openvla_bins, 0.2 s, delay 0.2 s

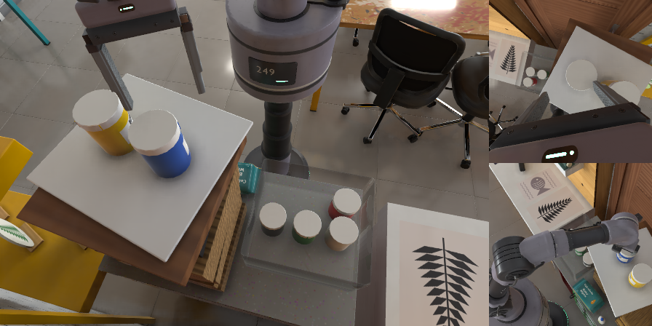R -125 -110 446, 13 67 73, -97 24 -5, 103. Camera 1841, -7 -48 -87

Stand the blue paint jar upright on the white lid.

135 113 132 108 131 126 239
